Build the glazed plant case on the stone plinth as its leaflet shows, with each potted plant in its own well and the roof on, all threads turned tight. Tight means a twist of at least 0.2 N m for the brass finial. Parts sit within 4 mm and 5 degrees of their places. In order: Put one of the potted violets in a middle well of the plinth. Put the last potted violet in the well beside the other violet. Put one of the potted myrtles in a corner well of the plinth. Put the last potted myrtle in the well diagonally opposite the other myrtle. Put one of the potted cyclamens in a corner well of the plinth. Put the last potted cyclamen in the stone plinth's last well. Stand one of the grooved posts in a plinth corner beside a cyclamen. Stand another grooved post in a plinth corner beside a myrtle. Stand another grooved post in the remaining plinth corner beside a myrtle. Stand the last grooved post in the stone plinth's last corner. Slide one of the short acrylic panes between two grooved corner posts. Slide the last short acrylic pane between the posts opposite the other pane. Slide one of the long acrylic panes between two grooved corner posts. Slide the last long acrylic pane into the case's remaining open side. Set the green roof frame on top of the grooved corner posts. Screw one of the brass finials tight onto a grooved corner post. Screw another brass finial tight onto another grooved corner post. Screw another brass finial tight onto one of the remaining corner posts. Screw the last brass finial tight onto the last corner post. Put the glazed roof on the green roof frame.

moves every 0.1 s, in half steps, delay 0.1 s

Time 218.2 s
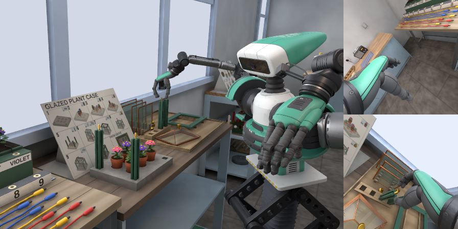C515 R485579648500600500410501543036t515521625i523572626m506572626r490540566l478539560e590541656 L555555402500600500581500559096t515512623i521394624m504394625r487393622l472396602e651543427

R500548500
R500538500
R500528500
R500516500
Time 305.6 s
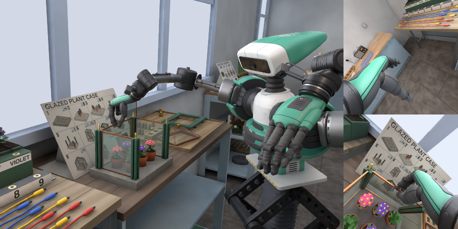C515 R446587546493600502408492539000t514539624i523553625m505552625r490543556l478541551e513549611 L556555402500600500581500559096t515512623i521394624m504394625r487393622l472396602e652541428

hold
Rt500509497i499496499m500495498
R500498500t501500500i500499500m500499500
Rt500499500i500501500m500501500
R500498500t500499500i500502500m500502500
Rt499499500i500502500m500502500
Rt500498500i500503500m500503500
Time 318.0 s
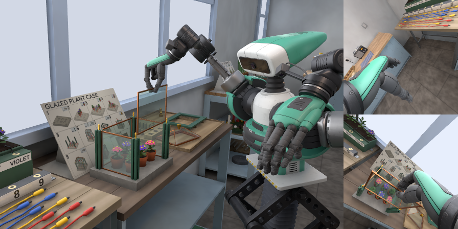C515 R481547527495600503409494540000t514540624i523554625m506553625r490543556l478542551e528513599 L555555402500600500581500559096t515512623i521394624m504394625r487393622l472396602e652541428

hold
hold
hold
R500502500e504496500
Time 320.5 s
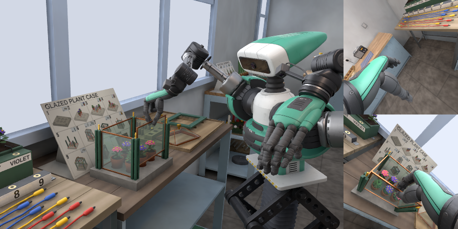C515 R482579528494600504410493543000t514540624i523554625m507553625r490543556l478542551e522521600 L555555402500600500581500559096t515512623i521394624m504394625r487393622l472396602e652541428

R503538499
R502524501
R500512500
Rt501520492m498488493
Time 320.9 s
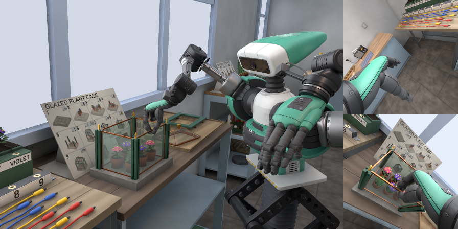C515 R482587528494600504410493543000t514540624i523554625m507553625r490543556l478542551e520523599 L555555402500600500581500559096t515512623i521394624m504394625r487393622l472396602e652541428

R500498500
hold
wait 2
Rt500515494i499495498m497490495
R500496500t500505498i500498499m499497498
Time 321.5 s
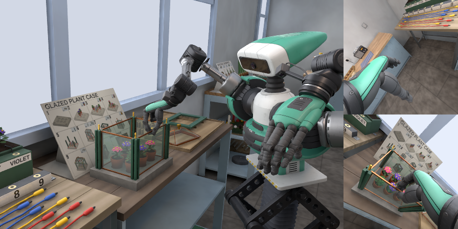C515 R482587528494600504410493543000t515540624i524553625m509552625r490543556l478542551e519524599 L555555402500600500581500559096t515512623i521394624m504394625r487393622l472396602e652541428

Rt500499500i500501500m500501500
Rt500499500
R502498501t500499500i500502500m500502500
Rt500499500i500503500m500502500
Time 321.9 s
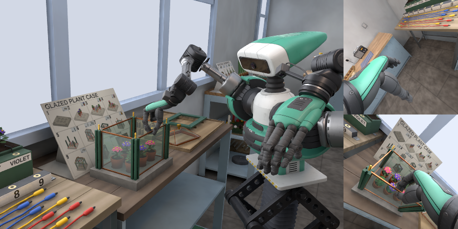C515 R482587528494600504410493543002t515537625i524555625m509554625r490543556l478542551e519524599 L555555402500600500581500559096t515512623i521394624m504394625r487393622l472396602e652541428

Rt500495500i500506500m501507500r500499501l500499501
Rt500496500i500504500m499506500r500498504l500500503
Rm498504500r500499503l500499504
R499492502t500497500i500503500m498503500r500499507l501498506
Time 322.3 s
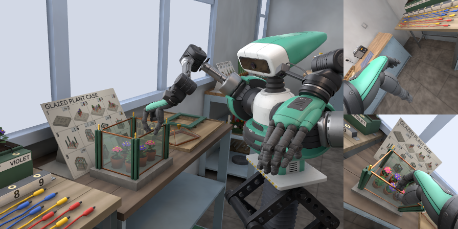C515 R482586528494600504410493543012t515533625i524560625m509561625r490541559l478542553e520524599 L555555402500600500581500559096t515512623i521394624m504394625r487393622l472396602e652541428

R499474502t500492500i500508500m499508500
R498464510t500488500i500513500m499512500r500499505l500500502
R497468527r500500502l500500502
R494480552
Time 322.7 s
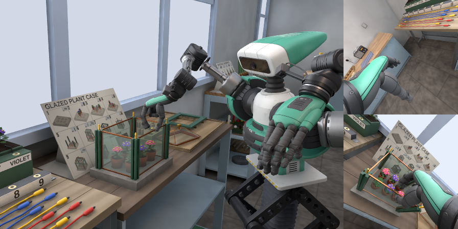C515 R481582529494600504410493543032t515524625i524570625m507571625r490540565l478540558e520523600 L555555402500600500581500559096t515512623i521394624m504394625r487393622l472396602e652541428

R489486578e523502575
R487494599499500497500e530510590
R487500609l501499500e536522602
R487508614e538536602
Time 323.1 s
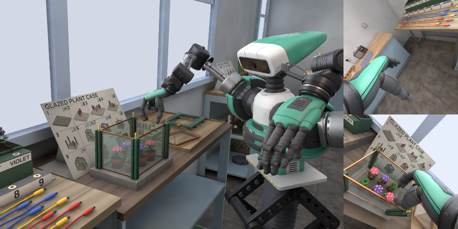C515 R479579545495600503410494543038t515521625i524574625m506573625r490540566l478540559e525523613 L555555402500600500581500559096t515512623i521394624m504394625r487393622l472396602e652541428

R486514616e544542598
R485516613e548546592
R485522613501500498500e553554587
R486524611e555562581
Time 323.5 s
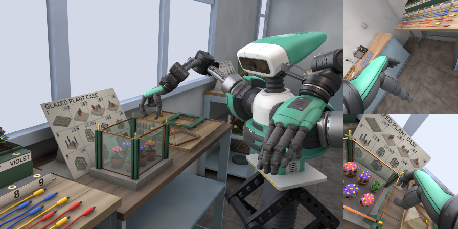C515 R476582568495600503410494542038t515520625i524574625m506573625r490540566l479539559e534531634 L555555402500600500581500559096t515512623i521394624m504394625r487393622l472396602e652541428

R486526611e557566571
R486526611500500500500e564568566
R488528612
R488528612
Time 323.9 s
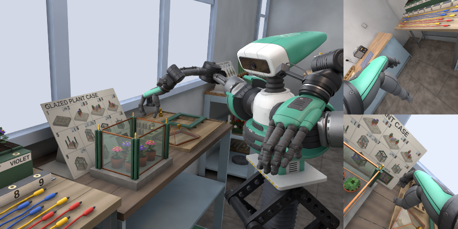C515 R474587591496600503409496542038t515520625i524574625m506573625r490540566l479539559e545544648 L555555402500600500581500559096t515512623i521394624m504394625r487393622l472396602e652541428

R492528614501500498500
R495528615
R501526613
R508526612500502500500
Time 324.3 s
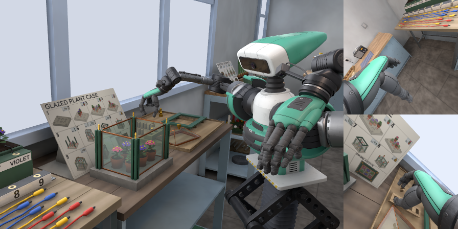C515 R472593613497600502409496542038t515520625i524574625m506573625r490540566l479539559e559560657 L555555402500600500581500559096t515512623i521394624m504394625r487393622l472396602e652541428

R515526610
R521528611
R528528609501500498500
R532526611e565554495
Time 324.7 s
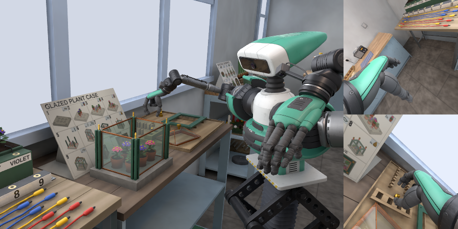C515 R475598636497600502410497543038t515520625i524574625m506573625r490540566l479539559e573572659 L555555402500600500581500559096t515512623i521394624m504394625r487393622l472396602e652541428

R533526609e554548490
R533526607498500499500e550542488
R533528607e546532489
R533526607e537524489
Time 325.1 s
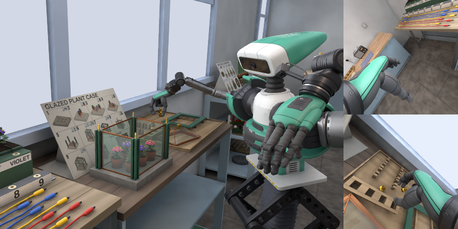C515 R482603658498600501409498542038t515520625i524574625m506573625r490540566l479539559e585582657 L555555402500600500581500559096t515512623i521394624m504394625r487393622l472396602e652541428

R533526607e528520490
R533526607501500498500e523514492
R533528607e516512494
R533528607e510508496
